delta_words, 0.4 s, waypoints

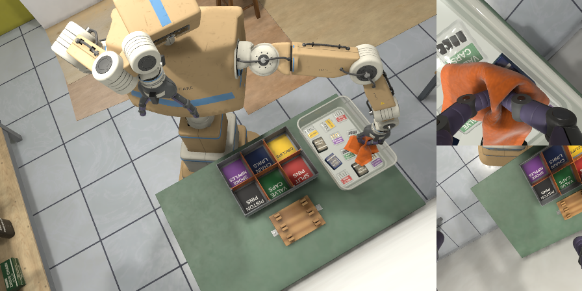R -243 822 432, -1 100 -9, 99 0 -10, 126, tips 0 -74 146, 0 74 147. L 429 1388 537, 0 100 0, 96 0 -30, 1, tips 0 -2 143, 0 -20 144. Base. Camera 1440, -12 92 37, 99 13 0

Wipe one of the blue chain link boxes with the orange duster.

R right 0 tipaway 0 L right 2 down 1 near 18 tipaway 0 close 1t500476483i500539479 B500500500
